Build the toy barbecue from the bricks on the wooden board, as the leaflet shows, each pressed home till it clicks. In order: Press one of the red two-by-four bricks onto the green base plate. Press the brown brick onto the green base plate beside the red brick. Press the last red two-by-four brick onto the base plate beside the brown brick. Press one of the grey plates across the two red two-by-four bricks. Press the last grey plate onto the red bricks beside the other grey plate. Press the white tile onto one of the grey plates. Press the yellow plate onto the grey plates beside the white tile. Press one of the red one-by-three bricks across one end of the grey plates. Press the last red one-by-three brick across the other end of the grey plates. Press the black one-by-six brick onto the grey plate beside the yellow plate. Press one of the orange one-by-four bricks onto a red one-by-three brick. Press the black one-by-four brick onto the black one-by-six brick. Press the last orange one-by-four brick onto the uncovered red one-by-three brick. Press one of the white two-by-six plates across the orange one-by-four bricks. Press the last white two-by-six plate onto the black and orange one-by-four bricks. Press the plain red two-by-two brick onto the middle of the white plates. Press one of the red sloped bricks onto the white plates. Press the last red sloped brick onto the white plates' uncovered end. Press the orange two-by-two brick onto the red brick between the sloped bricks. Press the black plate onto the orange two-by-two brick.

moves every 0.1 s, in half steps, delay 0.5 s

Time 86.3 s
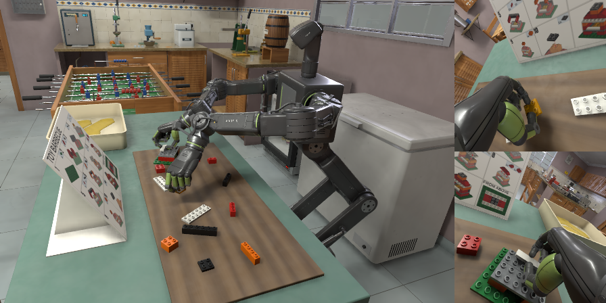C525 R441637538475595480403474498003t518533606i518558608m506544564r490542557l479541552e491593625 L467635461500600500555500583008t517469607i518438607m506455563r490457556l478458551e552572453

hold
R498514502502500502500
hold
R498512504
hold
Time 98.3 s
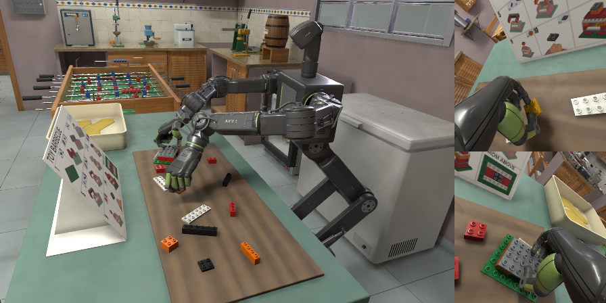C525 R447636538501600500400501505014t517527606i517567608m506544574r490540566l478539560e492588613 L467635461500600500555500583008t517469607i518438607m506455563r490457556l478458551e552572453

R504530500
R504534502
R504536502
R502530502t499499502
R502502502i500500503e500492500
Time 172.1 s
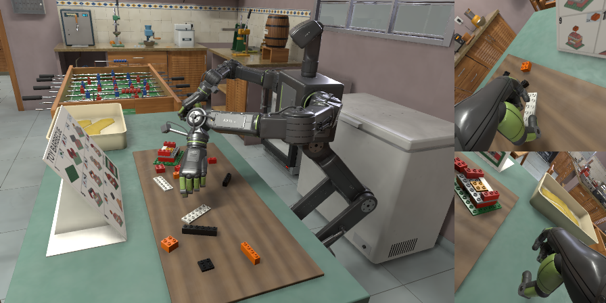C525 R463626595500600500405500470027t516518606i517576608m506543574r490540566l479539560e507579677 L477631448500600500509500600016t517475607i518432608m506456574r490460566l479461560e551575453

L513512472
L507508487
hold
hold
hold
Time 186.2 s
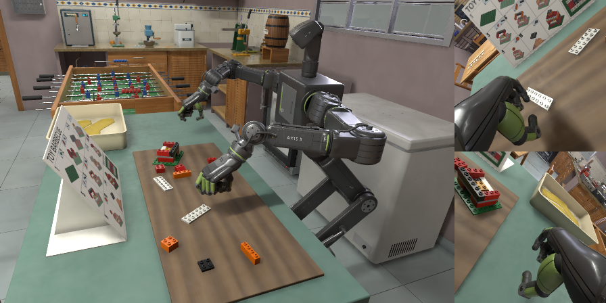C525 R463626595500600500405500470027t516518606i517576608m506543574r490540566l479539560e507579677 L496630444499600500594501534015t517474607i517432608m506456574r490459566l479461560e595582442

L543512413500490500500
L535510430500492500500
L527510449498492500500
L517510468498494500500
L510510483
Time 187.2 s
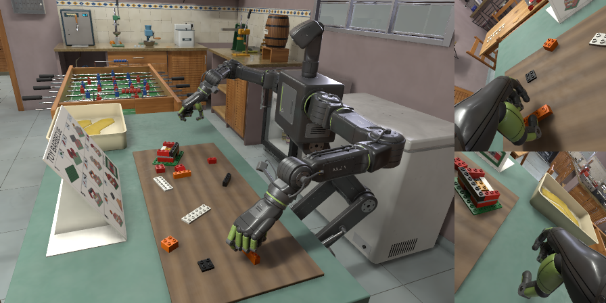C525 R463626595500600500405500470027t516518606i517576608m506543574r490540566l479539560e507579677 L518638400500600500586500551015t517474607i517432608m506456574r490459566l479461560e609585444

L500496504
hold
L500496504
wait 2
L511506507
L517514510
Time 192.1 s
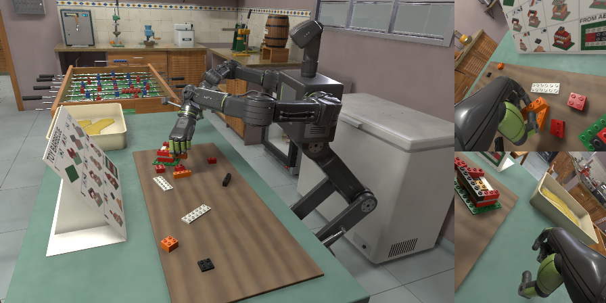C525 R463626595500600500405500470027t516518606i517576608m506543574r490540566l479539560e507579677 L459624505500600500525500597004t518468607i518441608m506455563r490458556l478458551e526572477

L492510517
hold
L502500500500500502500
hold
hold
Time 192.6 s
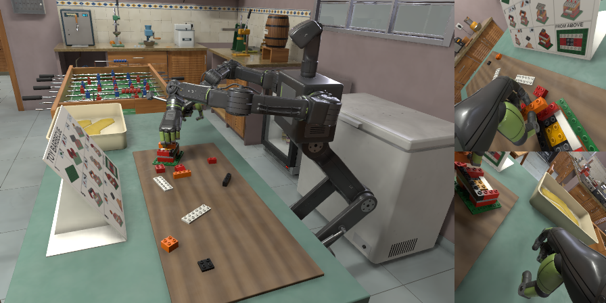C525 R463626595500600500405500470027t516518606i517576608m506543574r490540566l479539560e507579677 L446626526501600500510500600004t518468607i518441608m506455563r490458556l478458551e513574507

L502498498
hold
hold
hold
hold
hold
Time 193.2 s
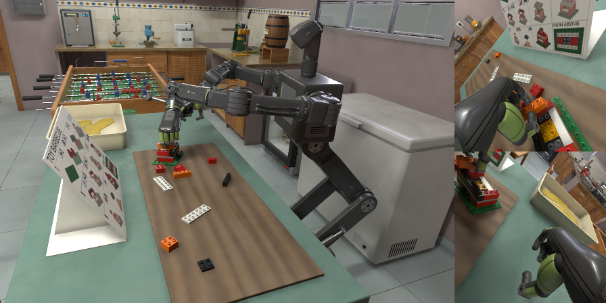C525 R463626595500600500405500470027t516518606i517576608m506543574r490540566l479539560e507579677 L445628527500600500509501600004t518468607i518441608m506455563r490458556l478458551e513576511

hold
hold
L504498496
hold
L504498496
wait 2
L496500500498500500500t499496498i502508496r499499500
L492500503496502500500
L498504502
L504506496
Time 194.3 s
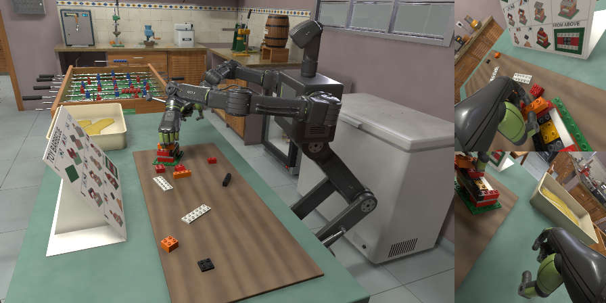C525 R463626595500600500405500470027t516518606i517576608m506543574r490540566l479539560e507579677 L446628527500600500509500600004t518468607i518441608m506455563r490458556l478458551e513576510

L505506493
L505506493
L506504495
L504506498
hold
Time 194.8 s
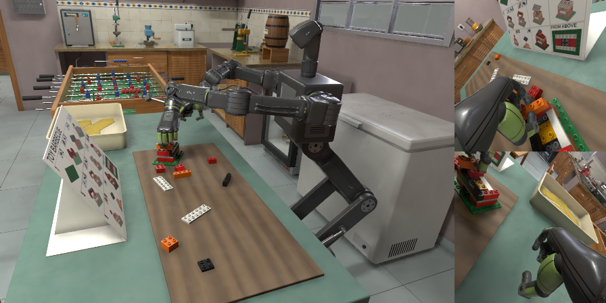C525 R463626595500600500405500470027t516518606i517576608m506543574r490540566l479539560e507579677 L444628527500600498510502599004t517468607i519442609m506455563r490457556l478458551e512576512

hold
hold
L504498498
L504492498
L502490498
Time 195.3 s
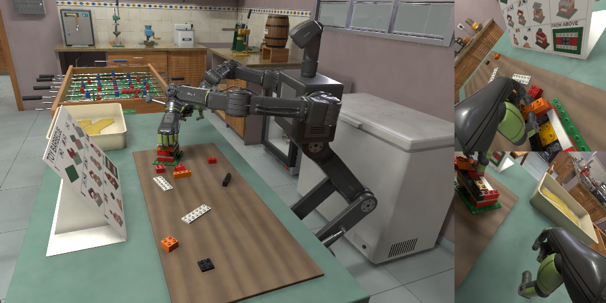C525 R463626595500600500405500470027t516518606i517576608m506543574r490540566l479539560e507579677 L445629526499600498510502599004t517467606i519441608m506455563r490457556l478458551e512577511

L502490500
hold
L504494500
hold
L502496498
hold
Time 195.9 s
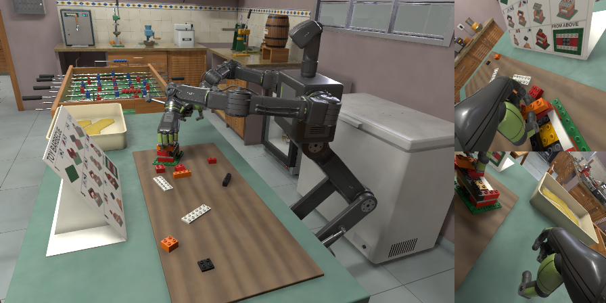C525 R463626595500600500405500470027t516518606i517576608m506543574r490540566l479539560e507579677 L445628526500600498510502599004t517468607i519442609m506455563r490457556l478458551e513576511

hold
hold
hold
hold
L500498502498490502500
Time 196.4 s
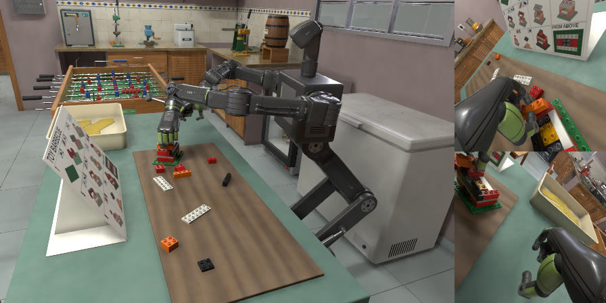C525 R463626595500600500405500470027t516518606i517576608m506543574r490540566l479539560e507579677 L445628527500600498510502599004t517468607i519442609m506455563r490457556l478458551e513576511

L498500504496484502500
L502504502496488500500
L504506498
L505506493
L507506491
L506504495
L504504500t501496498
hold
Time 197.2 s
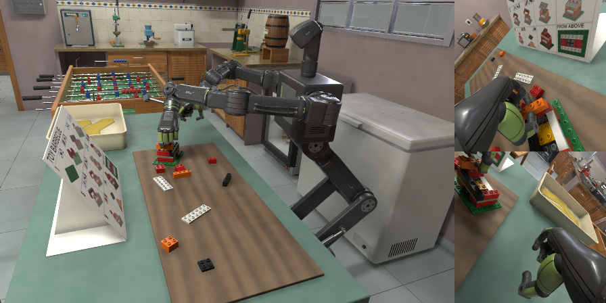C525 R463626595500600500405500470027t516518606i517576608m506543574r490540566l479539560e507579677 L444628527499600496502504600004t517468607i519442609m506455563r490457556l478458551e512577516

hold
hold
L502508500t501492496i501512493m500500501
L502512500t502488494i502515490
L504516500
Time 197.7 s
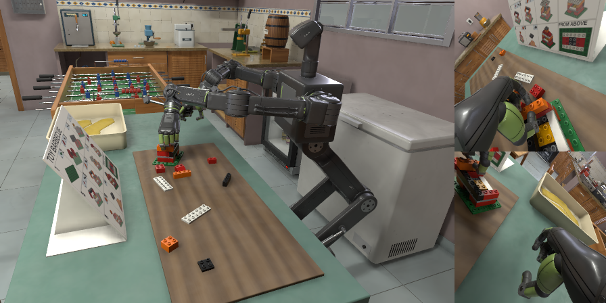C525 R463626595500600500405500470027t516518606i517576608m506543574r490540566l479539560e507579677 L445630526499600495502505600004t517467607i519441608m506455563r490457556l478458551e512578515

L504522500m500500499
hold
hold
L502508500
L502502500
L502500500
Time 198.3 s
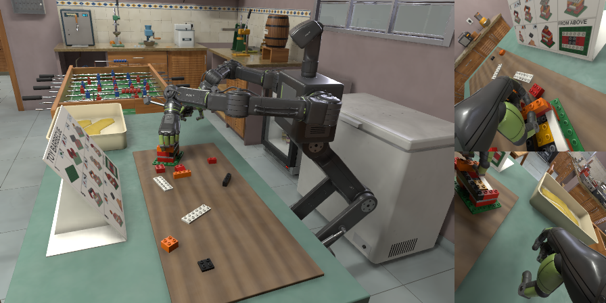C525 R463626595500600500405500470027t516518606i517576608m506543574r490540566l479539560e507579677 L445631526499600495502505600004t518468606i519441608m506455564r490457556l478458551e512579515

hold
hold
Lt501494497i501508496
Lt500501500i500501500
Lt500503500i500498500
Lt500505501i500496500
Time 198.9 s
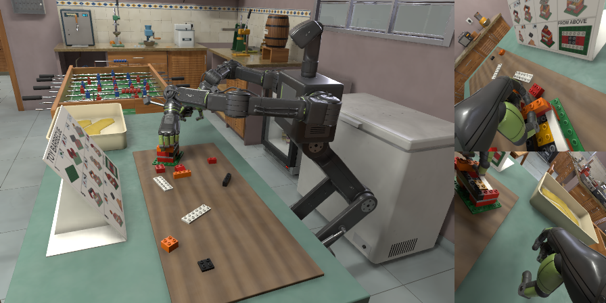C525 R463626595500600500405500470027t516518606i517576608m506543574r490540566l479539560e507579677 L445631526499600495502505600004t518468606i520441608m507455562r490457556l478458551e512579515

Lt499508500i499490500m500501503r500501502l500501501
Lt499505500i498491500m500501507r500501504l500500503
L504498498t500502500i498495500m500501509l500501504
Lt500499500m500501507r500501506l501503504
L504496498m500500505l501502505
L502492498r500501505
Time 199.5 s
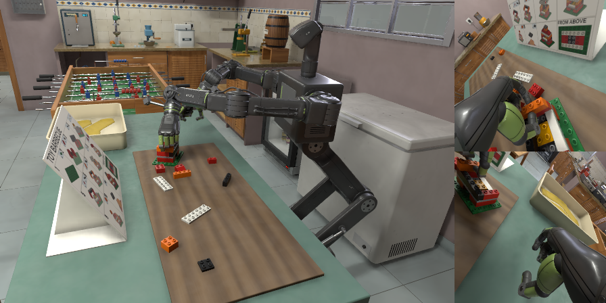C525 R463626595500600500405500470027t516518606i517576608m506543574r490540566l479539560e507579677 L445631526499600495502505600009t518471607i520439608m507455562r490457556l478458551e512579515

L502486498r500500502
L504480500i499500500r500500502l500500502
L510472495500506500500m500500501e505476485
L519462488500514500500
L532464479500526500500
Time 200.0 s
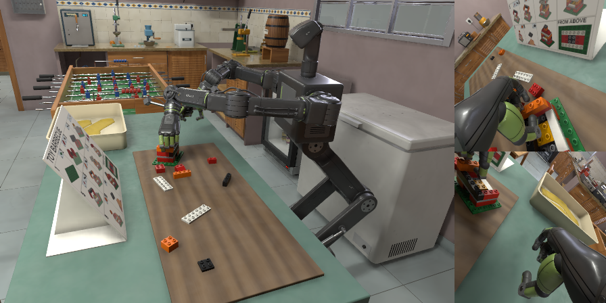C525 R463626595500600500405500470027t516518606i517576608m506543574r490540566l479539560e507579677 L445631526499600495502505600015t517474607i518432608m507457573r490459563l478461557e512579515

L547478471502538500500
L557486466502546500500e537466394
L565494463502552500500e549458394
L570500461502558498500
L570506461502560498500
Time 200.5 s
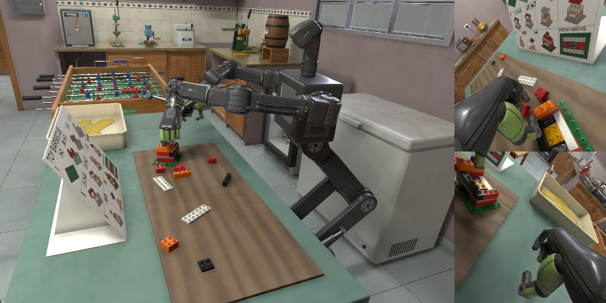C525 R463626595500600500405500470027t516518606i517576608m506543574r490540566l479539560e507579677 L447624525499600495509505599015t517474607i517432608m507457574r490459566l478461560e513574510

L572510460502560498500
L570512461502560498500
L570516461502560498500
L570518461502560498500
L568520461502558498500
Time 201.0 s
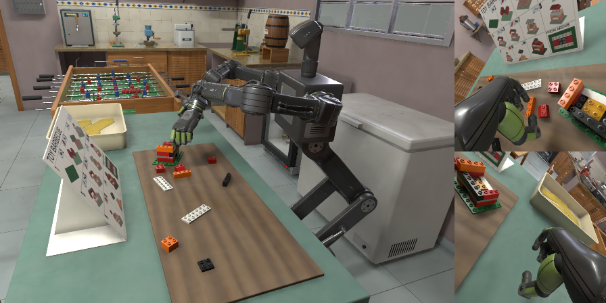C525 R463626595500600500405500470027t516518606i517576608m506543574r490540566l479539560e507579677 L463622515497600497555504583015t517474607i517432608m507457574r490459566l478461560e525565481

L566524461500558498500
L566526461500560498500
L565524465502556498500
L559524468502550498500
L545520473500542500500
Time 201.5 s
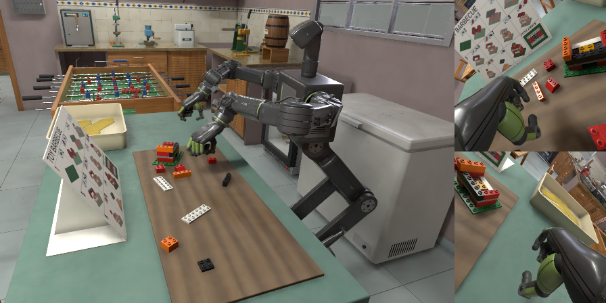C525 R463626595500600500405500470027t516518606i517576608m506543574r490540566l479539560e507579677 L482627505498600499592502540015t517474607i517432608m507457574r490459566l478461560e550570455

L534518480500532502500
L523516488500522500500
L515514492500512498500
hold
hold
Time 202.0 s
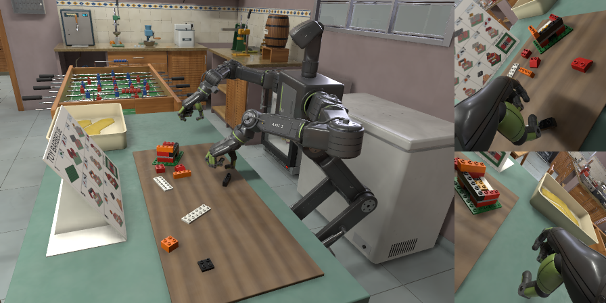C525 R463626595500600500405500470027t516518606i517576608m506543574r490540566l479539560e507579677 L499634495500600500599500490015t517474607i517432608m507457574r490459566l478461560e580579443

hold
hold
hold
L500498504
hold
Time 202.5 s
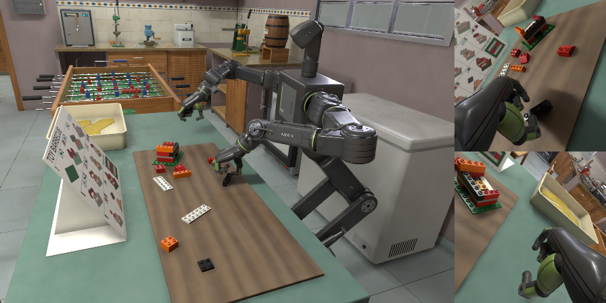C525 R463626595500600500405500470027t516518606i517576608m506543574r490540566l479539560e507579677 L504638492500600500597500475015t517474607i517432608m507457574r490459566l478461560e590582442

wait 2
L506508501498502500500
L508516503
L506518503
L504516502500500502500
L502512500
L502506500
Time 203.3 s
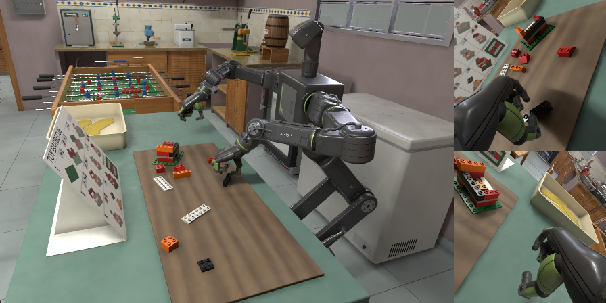C525 R463626595500600500405500470027t516518606i517576608m506543574r490540566l479539560e507579677 L503638492500600500597500475015t517474607i517432608m507457574r490459566l478461560e589582442

hold
hold
hold
L500498502t501495500i501505500
L500498502500498498500
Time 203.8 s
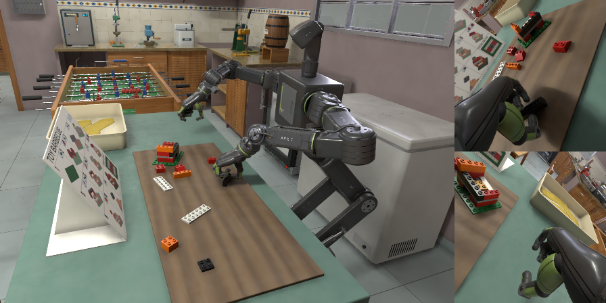C525 R463626595500600500405500470027t516518606i517576608m506543574r490540566l479539560e507579677 L504643492499600500597500474015t517474607i517432608m507457574r490459566l478461560e589583442

L502498502t500496500i501505500
Lt500498500i501505500
Li500505500
Lt499503500i500505500
Li500505500
L502496502t500499499i500502499m500500499l501500499
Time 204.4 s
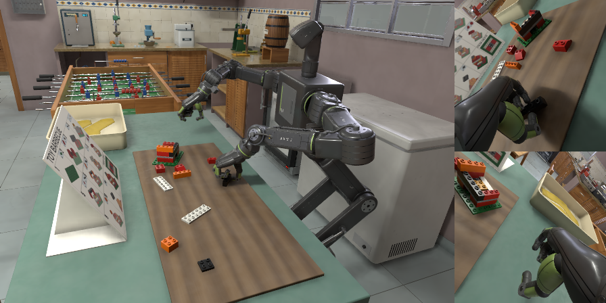C525 R463626595500600500405500470027t516518606i517576608m506543574r490540566l479539560e507579677 L504643492500600500597499475009t518470607i518436608m507457574r490459566l478461560e589583442

L502488502t501495498i501503497m500500497r500500498l501500498
L500476502t501492497i501504496r500500497l501500497
L498460504t500495498m500500497
L491446511t500495498i501507497m500500497r500500497l501500497
L463444534500498500500m500500497r500500497e444468506
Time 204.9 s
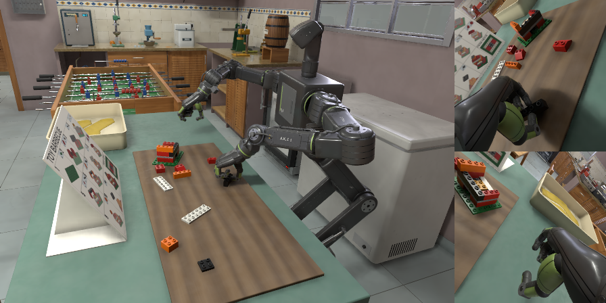C525 R463626595500600500405500470027t516518606i517576608m506543574r490540566l479539560e507579677 L504643492500600500597499475007t517472607i518443608m507457574r490459566l478461560e589583442

L434450557500494500500m500500497l501500498
L419458569500492500500m500500497r500500497l500500498
L419464571500492500500
L419466571500492500500m500500497r500499497l500500498
L419470571500492500500
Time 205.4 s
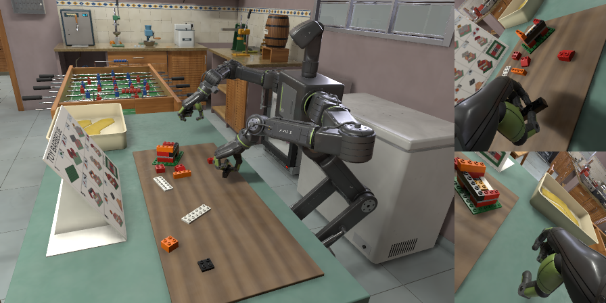C525 R463626595500600500405500470027t516518606i517576608m506543574r490540566l479539560e507579677 L502634494500600500597500476004t518468606i518441608m507456570r490460562l479461556e588581442

L417474573500494502500e400472567
L415482573498494502500t499496498m500499498r500499498l500499499e409474572
L420488567498492502500
L428494562500492502500
L441502550
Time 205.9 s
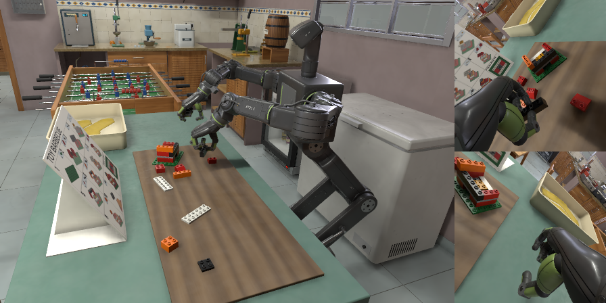C525 R463626595500600500405500470027t516518606i517576608m506543574r490540566l479539560e507579677 L479623513501600500599499483003t518467606i518441608m507456566r490459559l479461553e558571450

L458508537500496502500r500499499l500499499
L474510521
L487510509
L496506502
hold
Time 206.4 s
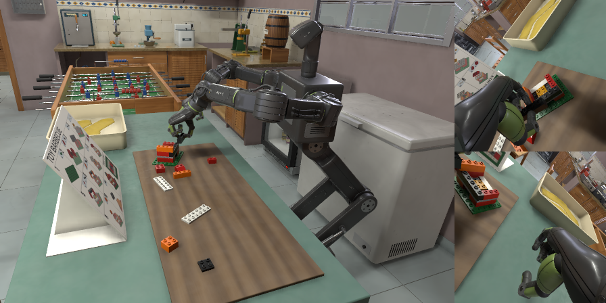C525 R463626595500600500405500470027t516518606i517576608m506543574r490540566l479539560e507579677 L457620532501600500599499489004t518467606i518441608m507455563r490458557l478460552e534566469

hold
L502498498
hold
hold
hold
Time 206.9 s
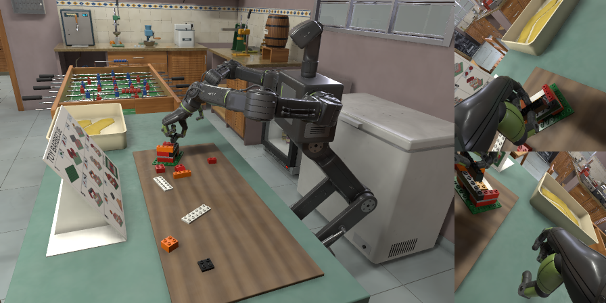C525 R463626595500600500405500470027t516518606i517576608m506543574r490540566l479539560e507579677 L451623536500600500600500491004t517467606i518441608m507455563r490457556l478459551e527568476

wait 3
L504498498
hold
hold
L502498498
hold
hold
L500504500500496502500
L500510500500494504500
L500516502
L502520500
L502516496e498500502
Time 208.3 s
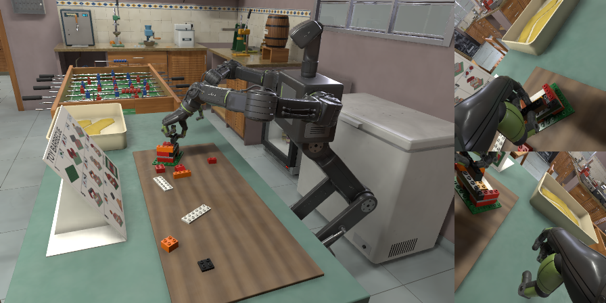C525 R463626595500600500405500470027t516518606i517576608m506543574r490540566l479539560e507579677 L451623536500600500600500491004t517467606i518441608m507455563r490457556l478459551e528568476

L501508494e500498500
L500504496
L500506498
L498506498
L498504500
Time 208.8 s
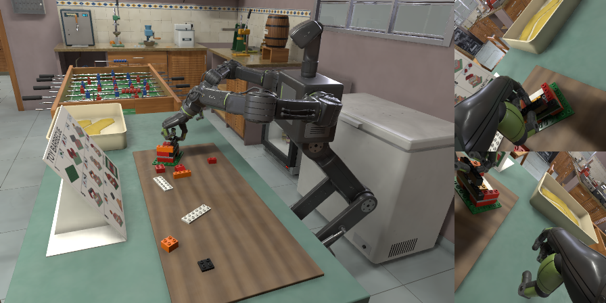C525 R463626595500600500405500470027t516518606i517576608m506543574r490540566l479539560e507579677 L451627536498600500600502493004t517467607i518441608m507455563r490457556l478459551e527570476

L500504500
L502506500
hold
hold
hold
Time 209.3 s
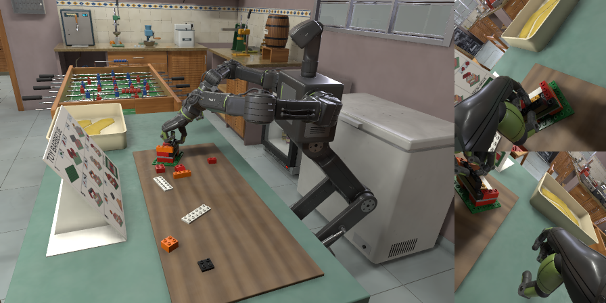C525 R463626595500600500405500470027t516518606i517576608m506543574r490540566l479539560e507579677 L450629535498600500600502493004t517467606i518441608m507455563r490457556l478459551e527570476

L502508498t500493497i503512493r499500500
L502512498t500489494i503515490
L502516500t500488494i503516490
L504520500i501515491r500499500l500499500
L504518500
L502516496
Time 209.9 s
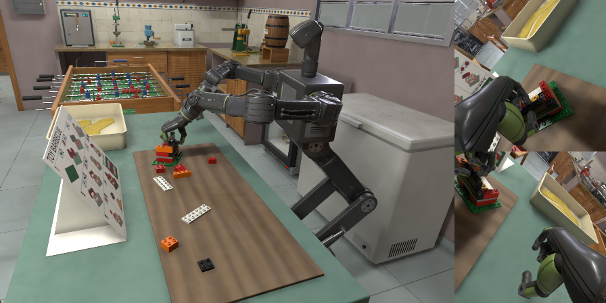C525 R463626595500600500405500470027t516518606i517576608m506543574r490540566l479539560e507579677 L450629535498600500600502493004t517467606i518441608m507455563r490457556l478459551e527570476

L502508496
L502502496
hold
L504502496
hold
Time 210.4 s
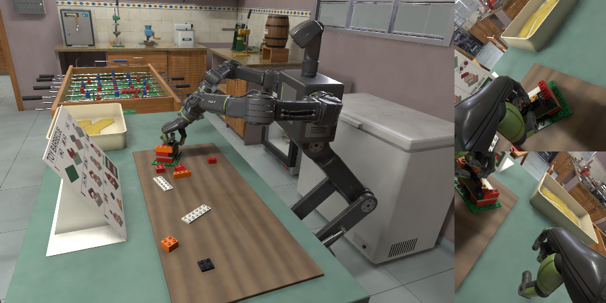C525 R463626595500600500405500470027t516518606i517576608m506543574r490540566l479539560e507579677 L450631536497600500600503493004t516467606i518441608m507455563r490457556l478458551e526571476

L504502498
L502498500500500500500
hold
hold
hold
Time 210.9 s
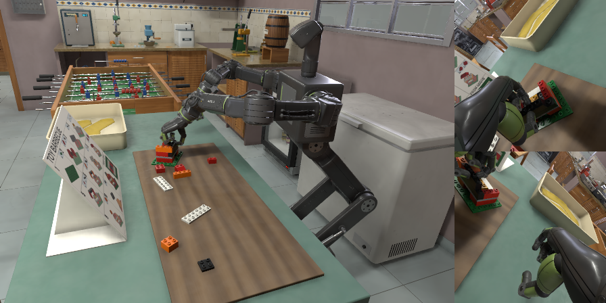C525 R463626595500600500405500470027t516518606i517576608m506543574r490540566l479539560e507579677 L449631535498600500600502493004t516467606i518441608m507455563r490457556l478458551e526571476

L504498498t502489495i503513492
Lt501495498i501506497
Lt500501500i500499500
L502498500t499503500i499497500
Lt499505500i499495500
Lt500508501i499492499m500501504r500502503l501502502
Lt501504500m500500506r500501503l500501503
Lt501501500i499497500m500500506r500502506l501502506
Lm500500506l500501503
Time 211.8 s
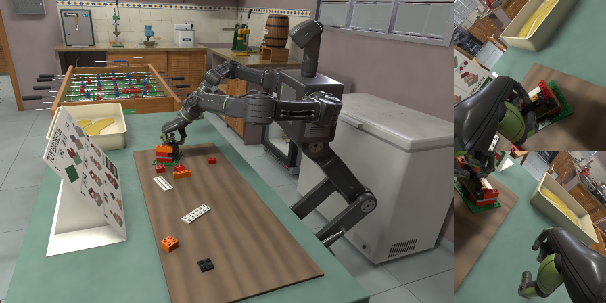C525 R463626595500600500405500470027t516518606i517576608m506543574r490540566l479539560e507579677 L450630535498600500600502493005t516468607i518440608m507455563r490457556l478458551e527571476

Lm500501505l501502503
L504494498r500500502l501501503
L504486498r500500502
L502478498m499500501r500500502
L505470491500506500500r500500502l500500501
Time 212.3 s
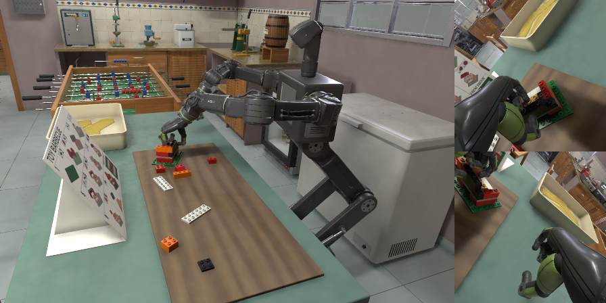C525 R463626595500600500405500470027t516518606i517576608m506543574r490540566l479539560e507579677 L449631535498600500600502493015t517474607i517433608m507456569r490459561l478460555e527571476

L510464479500516500500
L516468460500532500500
L522478443500548500500r500501501
L525488433500556500500
L525492431502558500500
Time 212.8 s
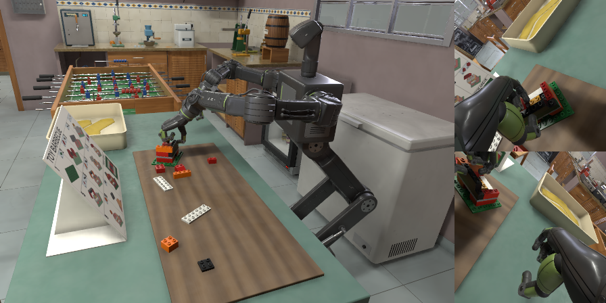C525 R463626595500600500405500470027t516518606i517576608m506543574r490540566l479539560e507579677 L450627535498600500600502492014t517473607i517433608m506457574r490459564l479461559e527570476

L525506431500560500500
L525522433500558500500
L524540437500556500500e518542482
L522552441500552500500e511538491
L519550452498542500500
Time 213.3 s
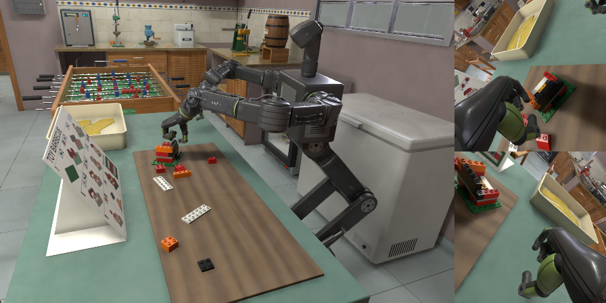C525 R463626595500600500405500470027t516518606i517576608m506543574r490540566l479539560e507579677 L454622524499600500592501460014t517473607i517433608m506457574r490460566l479461559e536572465

L514542464498534500500
L510528477498522500500
L507520489500510500500
L504510496500504500500
hold
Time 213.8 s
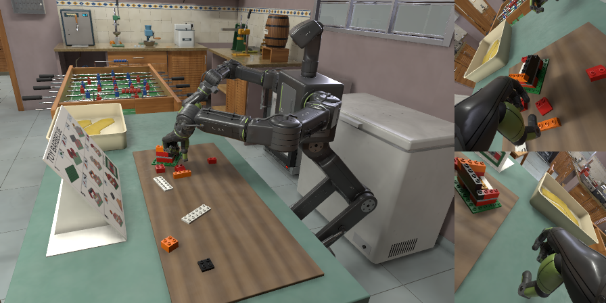C525 R463626595500600500405500470027t516518606i517576608m506543574r490540566l479539560e507579677 L461630506500600501559501419014t517473607i517433608m506457574r490460566l479461559e543582458

hold
hold
hold
hold
L500496504
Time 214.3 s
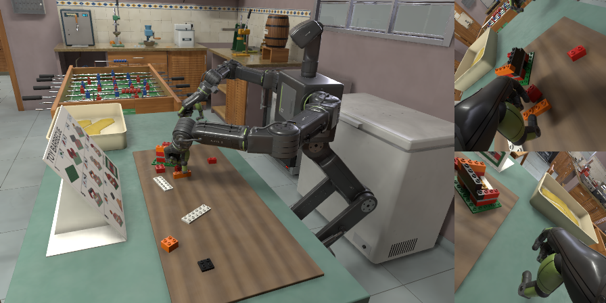C525 R463626595500600500405500470027t516518606i517576608m506543574r490540566l479539560e507579677 L463638499500600501543500410014t517473607i517433608m506457574r490460566l479461559e543587458

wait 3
L504514500
L504528500
L504526500500502500500
L502516502
L502506502
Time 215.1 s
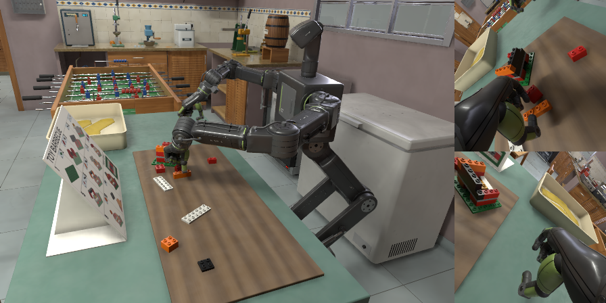C525 R463626595500600500405500470027t516518606i517576608m506543574r490540566l479539560e507579677 L463638500500600500543500410014t517473607i517433608m506457574r490460566l479461559e543587458

hold
hold
L502498500498500502500t501495500i501505500
hold
L502498500i501506500
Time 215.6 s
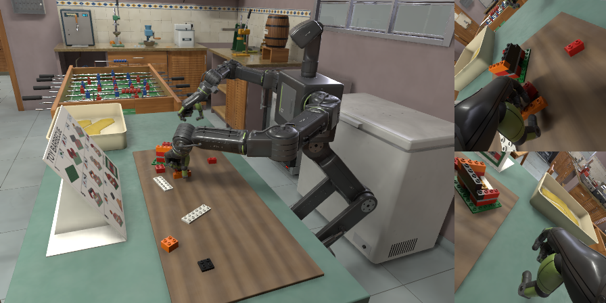C525 R463626595500600500405500470027t516518606i517576608m506543574r490540566l479539560e507579677 L463643500500600500542500409014t517473607i517433608m506457574r490460566l479461559e543590458

Li500506500
Lt500499500i500506500
Lt500502500i501506500
Lt500501499i501502498
L502496500t500497498i501503497m500500498r500499498l500499499
